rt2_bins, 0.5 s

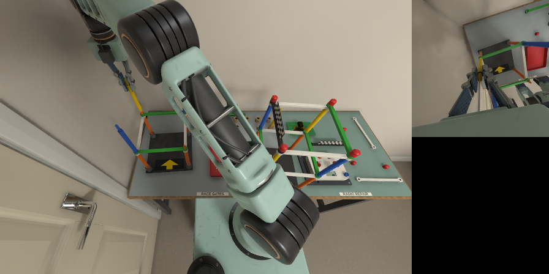R 508 434 369, 0 0 -100, 0 -100 0, 14. Base. Head 0 57. Camera -11 135 807, 54 0 -84, 0 -100 0

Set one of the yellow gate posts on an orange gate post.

0 127 128 119 128 128 128 241 128 128 128 128 128
